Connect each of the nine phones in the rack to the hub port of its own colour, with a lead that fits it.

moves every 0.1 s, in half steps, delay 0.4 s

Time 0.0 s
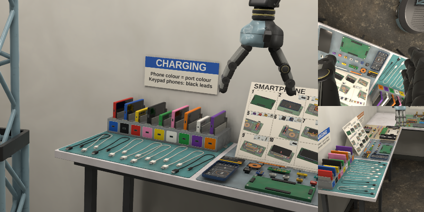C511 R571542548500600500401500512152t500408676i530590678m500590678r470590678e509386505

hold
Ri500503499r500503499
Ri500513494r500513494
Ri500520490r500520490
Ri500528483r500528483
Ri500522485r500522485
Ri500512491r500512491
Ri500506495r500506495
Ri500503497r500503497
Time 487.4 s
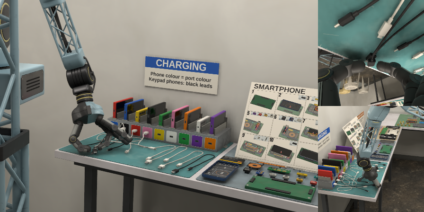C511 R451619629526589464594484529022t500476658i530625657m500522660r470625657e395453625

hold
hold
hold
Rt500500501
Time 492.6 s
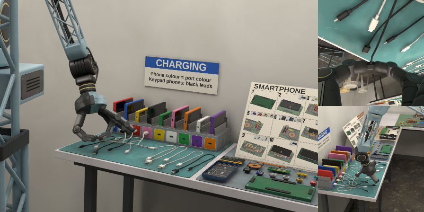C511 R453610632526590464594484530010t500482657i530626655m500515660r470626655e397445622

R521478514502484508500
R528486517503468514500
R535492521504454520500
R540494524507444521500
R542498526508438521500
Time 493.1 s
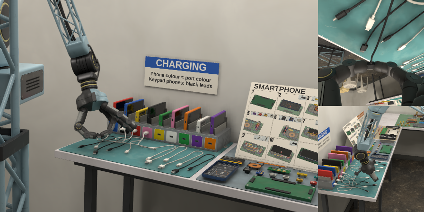C511 R456607634526590466593486534010t500482657i530626655m500515660r470626655e400442620

R543500528508436521500
R543502528510434516500
R545502527511434514500
R542504526511434512500
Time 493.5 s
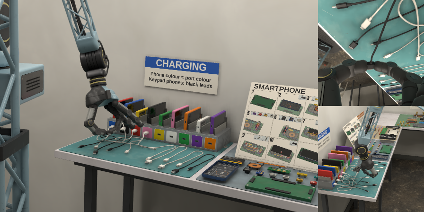C511 R463605639524594477577496564010t500482657i530626655m500515660r470626655e411438616

R543504528512434510500
R543506528513434505500
R543506528513434501500
R543508528514434499500
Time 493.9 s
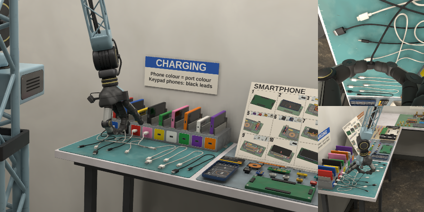C511 R473606646519598496531498595010t500482657i530626655m500515660r470626655e434434607

R543510528516434497500
R545510527515434495500
R543508530517436492500
R545510531518436488500
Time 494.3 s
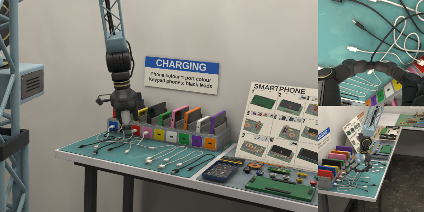C511 R481607651516598511488491599010t500482657i530626655m500515660r470626655e447435601

R543512532518438486500
R542512536517440484500
R546514535519442482500e525534503
R545516540517452482500e513534514
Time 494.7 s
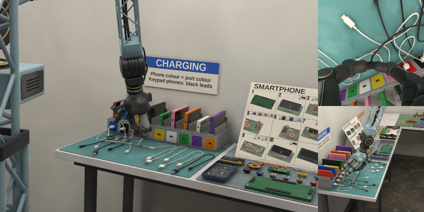C511 R491610659510595531437483575010t500482657i530626655m500515660r470626655e466440592

R535516540513464485500e515536513
R530514537507482492500e519532504
R523512530504494497500e525530495
R512506518502500500500e517518494
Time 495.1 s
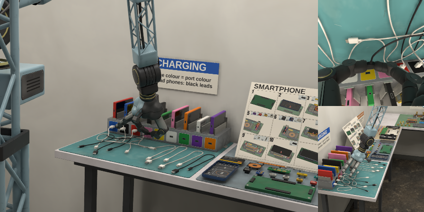C511 R501612667506589545410486540010t500482657i530626655m500515660r470626655e475448590

R506500507e502504500
hold
hold
hold
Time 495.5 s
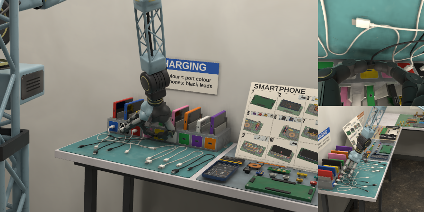C511 R505615673505587548406488531010t500482657i530626655m500515660r470626655e480454589

hold
hold
hold
hold
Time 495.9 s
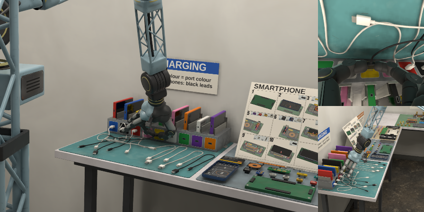C511 R506615674505587549406488532010t500482657i530626655m500515660r470626655e480454589

hold
hold
R500502502
R501502504
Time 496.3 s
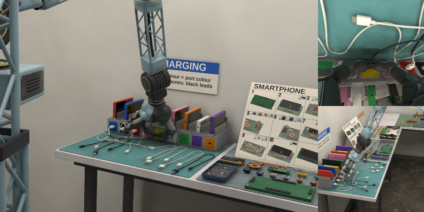C511 R506615674505587549406488532010t500482657i530626655m500515660r470626655e480454589

R501502506
R501502504
R501502504
R501502504
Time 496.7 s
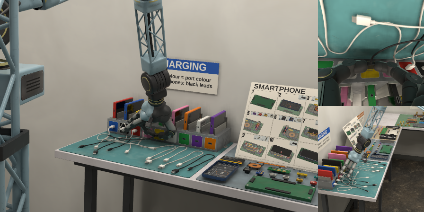C511 R506615674505587548406488532010t500482657i530626655m500515660r470626655e480454589

hold
hold
hold
hold
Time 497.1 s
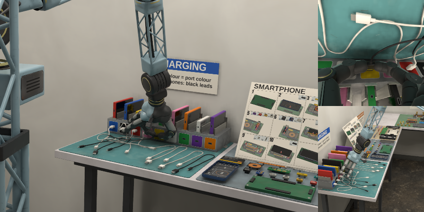C511 R506616675505587548406488532010t500482657i530626655m500515660r470626655e481455589

hold
hold
hold
hold
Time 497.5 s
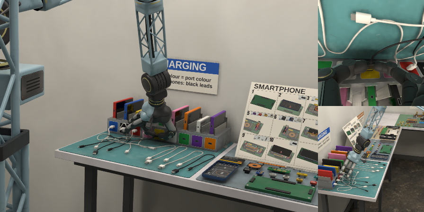C511 R506616675505587548406488532010t500482657i530626655m500515660r470626655e481455589

hold
R500500502
R501502504
hold
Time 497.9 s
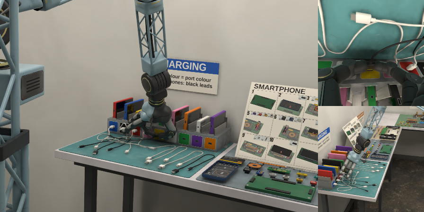C511 R506616675505587548406488532010t500482657i530626655m500515660r470626655e481455589

R500500502
R500500502
R500500502
R500500502
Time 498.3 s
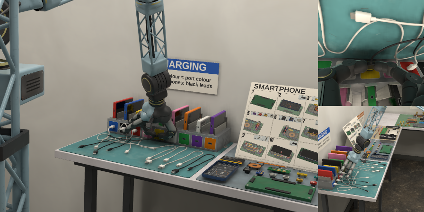C511 R506616676505587549406488532010t500482657i530626655m500515660r470626655e482456589

R500500502
R501500504
hold
R503498504
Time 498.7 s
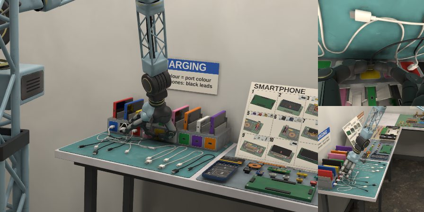C511 R506616676505587548406488532010t500482657i530626655m500515660r470626655e482456588

hold
R501500504e495500507
R501500506e487498515
R501500506e485498515
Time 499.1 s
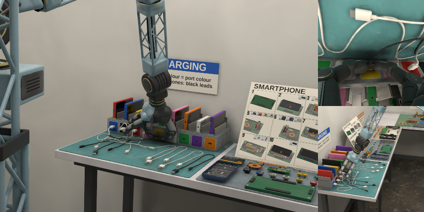C511 R506616676505587548406488532010t500482657i530626655m500515660r470626655e483457588

Re485498515
Re485498515
hold
hold
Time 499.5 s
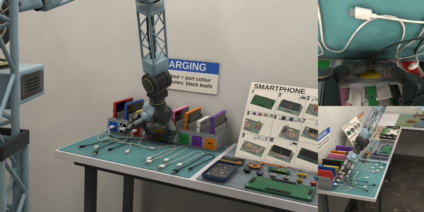C511 R507616677505587548406488532010t500482657i530626655m500515660r470626655e482456590

R503500505
hold
hold
R504500507
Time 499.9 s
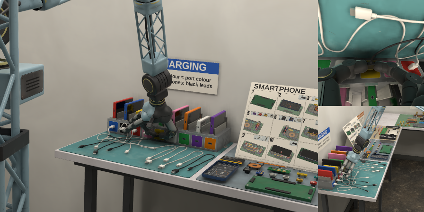C511 R507616677505587549406488532010t500482657i530626655m500515660r470626655e480456591

hold
hold
R504500507r500498503
Rr500495505
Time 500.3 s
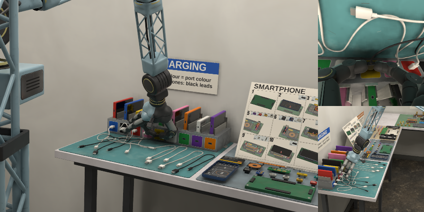C511 R507616677505587549406488531010t500482657i530626655m500515660r470626655e480456591

Rr500494506
hold
hold
Rt500496501i500498502m500505500r500499501e486500513
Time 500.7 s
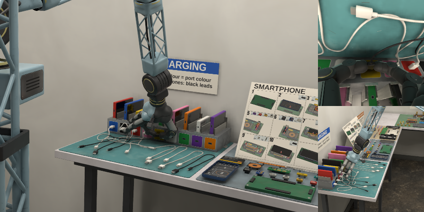C511 R507616677505587549406488531010t500482657i530626655m500515660r470626655e480456591

R501502506t500495501m500506500r500498501e479498519
Rt500494501m500506500e477496519
R503502504t500494502m500504500r500499501e479496519
R502500502m500501500r500499501
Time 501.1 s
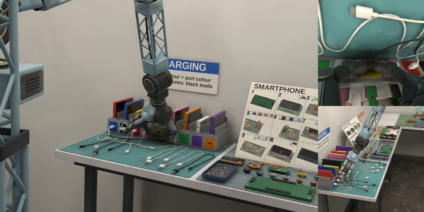C511 R507616677504587549406487531010t500482657i530626655m500515660r470625656e480456591

R502500500m500499500
R499502496t500496502m500498500r500497502
R494502491r500497502
R489504486502500502500r500497503
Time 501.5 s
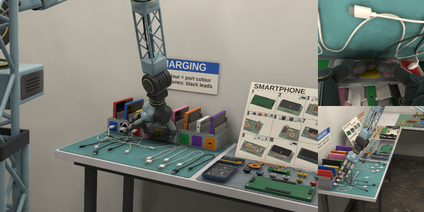C511 R507616677505587549406488531020t500478657i530625657m500522660r470627655e476455595

R486504482508500500500t500501500r500499501e491496504
R488504484516500499500t500503499r500501500e481498516
R491504486520500498500e473504526
R494504491516500499500
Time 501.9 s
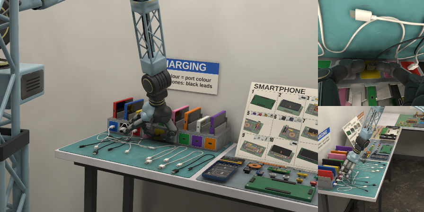C511 R506616676505587549406488531022t500475659i530625657m500520660r470624657e476455595

R495504495512500499500
R497502496508500498500
hold
hold
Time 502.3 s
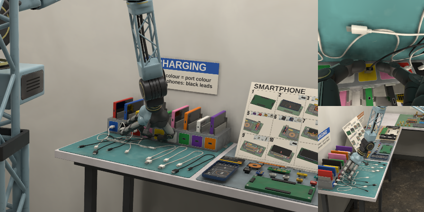C511 R504617673506580559406485530019t500477658i530625657m500520660r470625657e471455599

hold
R500496502t500501500m500499501
R498494502t500504500m500496501
Rt500505500m500495500
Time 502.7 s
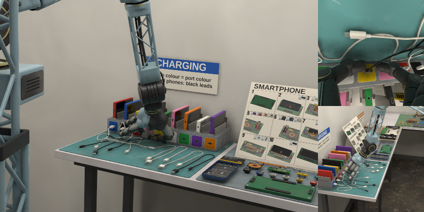C511 R503617672506578562406484529019t500478658i530625657m500520660r470625657e470456600

R500498500m500494500
R500498500t500504500m500494500
Rt500504500m500495500
Rm500494500
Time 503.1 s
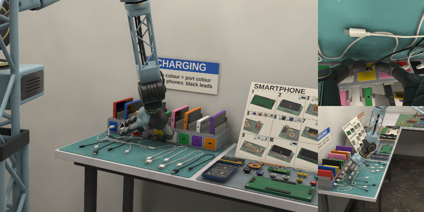C511 R503616673506578562406484529015t500479658i530625657m500518661r470625657e470455600

Rt500504499m500495499
Rt500505499m500494499
Rm500494499
Rt500500499
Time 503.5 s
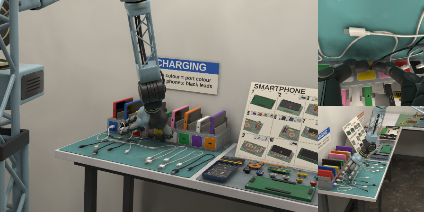C511 R503616673506578562406484529003t500484659i530625657m500511661r470625657e470455600

Rt500504497i500498502m500493496r500499501
R500502502t500509495i500493506m500487492r500495504
R501502504t500513493i500493506m500483488r500491507
R501502506i500492506r500492506
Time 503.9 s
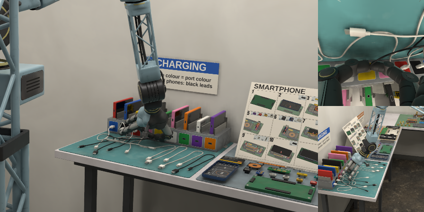C511 R503616673506578562406484529000t500486659i530625657m500508661r470625657e470455600

R502500510i500492506m500484490r500492506
R505500513i500492506r500492506
R506500517500500500500t500509495i500492505r500492505
R506500519i500492505m500485491r500492505
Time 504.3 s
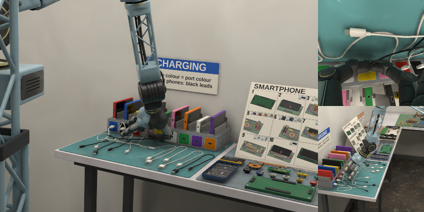C511 R503617673506578562406484530000t500488657i530618663m500506659r470617663e470455600

R507498521i500492505r500492505
R506498517i500492505r500492505
R505498522i500492504r500492504
Ri500495502
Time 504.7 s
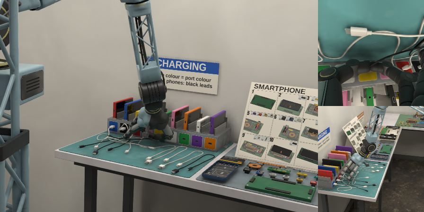C511 R504617674507578562406484530000t500488656i530608670m500506658r470608670e470456600

Ri500496502r500496502
Ri500494503r500496502
hold
hold
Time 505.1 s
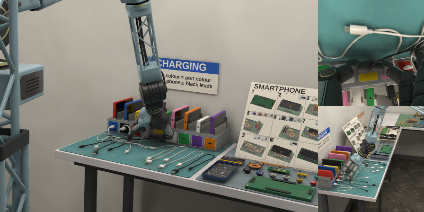C511 R505617674507578562406484530000t500489656i530601673m500506658r470598675e471456600

hold
hold
R505496522
Ri500495502
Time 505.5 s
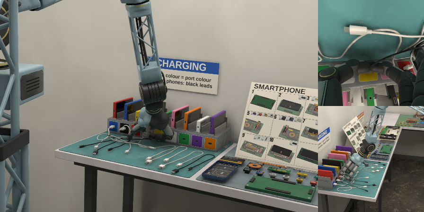C511 R505617674507578562406484530000t500489656i530600674m500505658r470595676e471456600

R504496518t500504498i500503498m500492496r500508496
R501496514t500496501i500516490m500505500r500517491
R500496510t500490502i500522485m500513502r500528482
R497496507t500490503i500519487m500515503
R497498505t500490503i500511491m500512502r500511491
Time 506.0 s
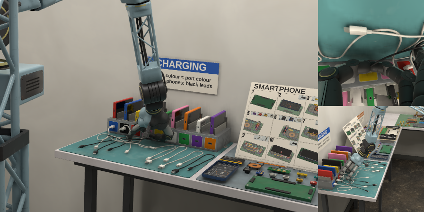C511 R505617674507578562406484530000t500488656i530600674m500505658r470596676e471456600

R498500500t500492503i500505496m500505501r500505495
R499498494m500501500
R498492490t500497501i500504497m500499500
R497484484t500501500i500502498
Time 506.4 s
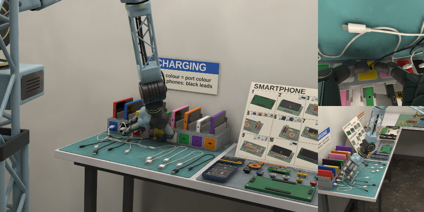C511 R504616675507578562406484530017t500480657i530624658m500519660r470622660e470456600

R498480480t500503499
R498478480
R497482484
R498490492
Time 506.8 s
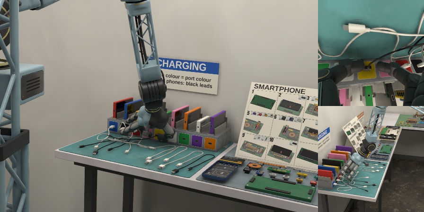C511 R504615673507578562406484530022t500475659i530624657m500520660r470624657e470454599

hold
hold
hold
hold
